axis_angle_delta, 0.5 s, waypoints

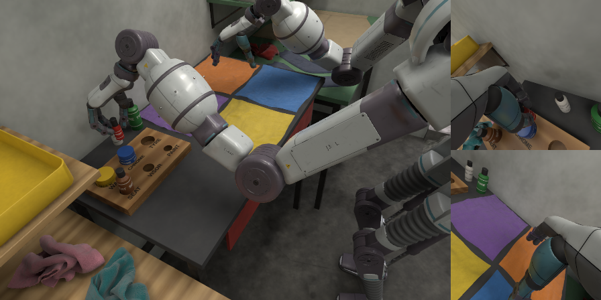R 644 -240 970, 0 0 -100, 100 0 0, 119, tips 21 -14 152, 30 130 154, 6 130 155. L 875 196 982, 1 -1 -100, -75 -66 -1, 14, tips 22 -40 153, 30 -72 154, 6 -77 154. Base. Camera 306 802 1560, 26 -68 -68, -95 -30 -7

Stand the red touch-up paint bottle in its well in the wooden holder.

right position: 0.0 0.0 0.0; rotation: -0.80 -0.57 -0.18 0.1
left position: -7.6 -2.8 -0.1; rotation: 0.04 1.00 0.05 0.6; gripper: 0.0; thumb: 0.0 -1.4 -0.4; index: 0.0 0.5 -0.1; middle: 0.1 0.8 -0.3
